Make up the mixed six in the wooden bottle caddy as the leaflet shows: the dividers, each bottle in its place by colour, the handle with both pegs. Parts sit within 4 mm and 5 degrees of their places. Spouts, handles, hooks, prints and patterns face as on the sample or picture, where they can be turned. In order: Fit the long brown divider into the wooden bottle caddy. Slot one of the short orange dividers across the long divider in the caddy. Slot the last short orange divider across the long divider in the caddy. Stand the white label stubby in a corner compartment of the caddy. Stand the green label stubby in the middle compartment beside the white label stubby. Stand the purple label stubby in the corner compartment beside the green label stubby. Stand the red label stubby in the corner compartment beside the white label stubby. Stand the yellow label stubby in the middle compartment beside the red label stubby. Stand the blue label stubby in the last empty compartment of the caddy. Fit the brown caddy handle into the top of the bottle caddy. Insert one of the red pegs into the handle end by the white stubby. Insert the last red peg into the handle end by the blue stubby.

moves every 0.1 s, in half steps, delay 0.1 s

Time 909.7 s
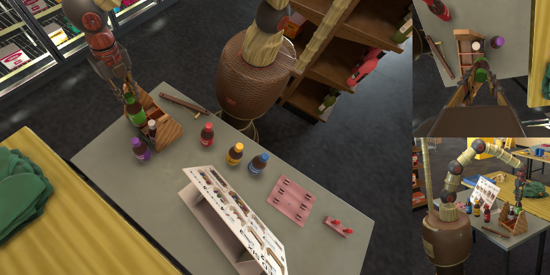C564 R440635354500600501430501429029e520515403

R507514506
hold
hold
hold
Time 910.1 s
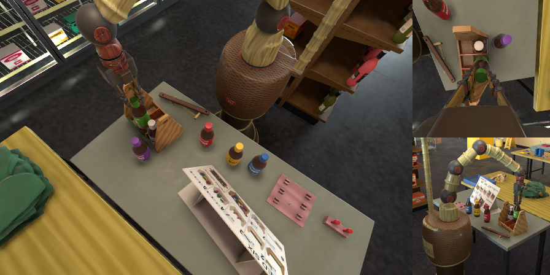C564 R442641356501600501429502430029e518516402

hold
hold
R508506502
R511522505
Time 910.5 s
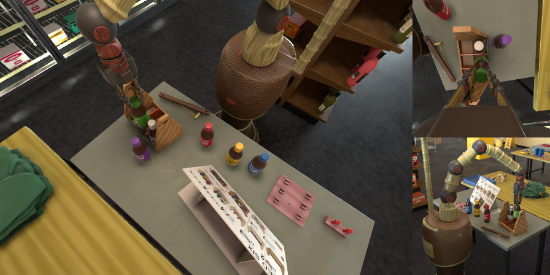C564 R442641356501600501429502430029e518516402

R511536505
R504538501
R502548500
R504558501
